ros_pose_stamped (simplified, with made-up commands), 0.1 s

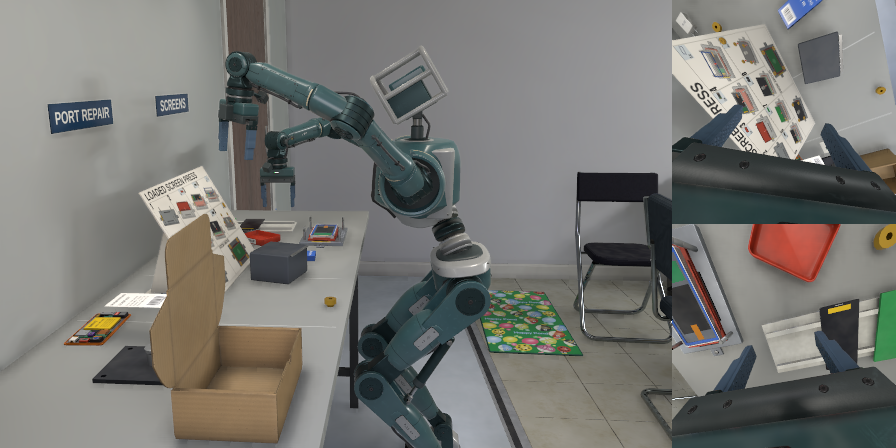R 482 -111 99, 0 0 -100, 100 3 0, 83. L 493 375 332, 13 -2 -99, -72 69 -10, 110. Base. Camera 100 1872 504, 9 -97 -23, -100 -9 -1
right_pose: {position: {x: 0.4822, y: -0.1113, z: 0.0987}, orientation: {x: -0.697, y: -0.717, z: 0.000, w: 0.000}}
right_gripper: {position: 0.0826}
left_pose: {position: {x: 0.4927, y: 0.3749, z: 0.3315}, orientation: {x: -0.394, y: 0.917, z: -0.034, w: 0.054}}
left_gripper: {position: 0.1100}
base: {forward: 0.0000, left: 0.0000, turn_left: 0.000}

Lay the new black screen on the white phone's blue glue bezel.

right_pose: {position: {x: 0.5334, y: -0.1359, z: 0.0985}, orientation: {x: -0.694, y: -0.720, z: -0.002, w: -0.002}}
left_pose: {position: {x: 0.4927, y: 0.3749, z: 0.3314}, orientation: {x: -0.394, y: 0.917, z: -0.034, w: 0.053}}
base: {forward: 0.0000, left: 0.0002, turn_left: 0.000}
